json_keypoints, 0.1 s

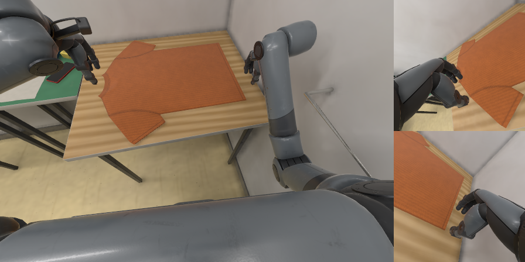R 583 -270 156, 0 1 -100, 100 1 0, 46, tips 17 16 124, 26 78 125, 6 78 125, -15 78 121. L 510 250 274, 0 0 -100, -97 -23 0, 47, tips 17 -15 124, 26 -78 125, 6 -78 125, -15 -78 121. Base. Camera 117 -7 564, 50 -5 -86, -10 -99 0
{"right": {"points": [582.6, -270.9, 276.2, 549.7, -270.4, 156.2, 615.7, -269.6, 156.2], "thumb": [17.1, 15.8, 123.6], "index": [26.4, 78.4, 124.9], "middle": [5.6, 78.2, 124.7], "ring": [-15.4, 78.2, 121.2]}, "left": {"points": [509.7, 250.1, 394.2, 477.3, 242.6, 274.2, 542.3, 257.8, 274.2], "thumb": [17.1, -15.0, 123.6], "index": [26.4, -78.4, 124.9], "middle": [5.6, -78.1, 124.7], "ring": [-15.4, -78.0, 121.1]}, "base": [0.0, 0.0, 0.000]}

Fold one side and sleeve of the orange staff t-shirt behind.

{"right": {"points": [590.5, -271.7, 259.0, 557.7, -271.2, 138.9, 623.9, -270.4, 139.1], "thumb": [17.1, 13.8, 123.6], "index": [26.4, 77.4, 124.9], "middle": [5.6, 77.2, 124.7], "ring": [-15.7, 76.8, 121.2]}, "left": {"points": [501.3, 234.9, 351.0, 475.3, 226.5, 231.0, 527.4, 243.6, 231.1], "thumb": [18.1, -28.0, 121.6], "index": [25.4, -71.4, 123.9], "middle": [5.6, -74.1, 123.7], "ring": [-15.4, -74.0, 121.1]}}
